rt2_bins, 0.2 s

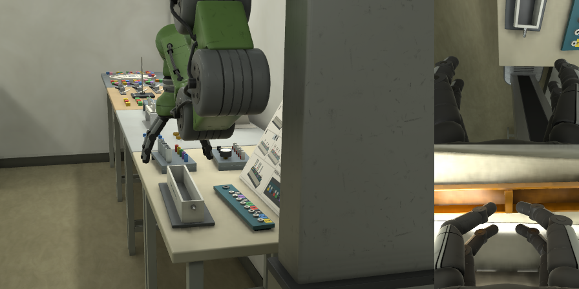R 627 -311 918, 0 0 -100, -100 -8 0, 26, tips 18 -21 147, 18 21 147, -18 21 147, -18 -21 147. L 411 204 1058, 0 0 -100, 0 -100 0, 126, tips 18 74 147, 18 -74 147, -18 -74 147, -18 74 147. Base. Camera -832 401 1384, 95 -22 -23, -23 -97 0

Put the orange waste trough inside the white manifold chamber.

0 125 127 120 128 128 128 202 128 128 128 128 128 128 128 128 128 128 128 128 128 128 128 128 128 128 0 128 128 128 128 128 128 128 128 128 128 128 128 128 128 128
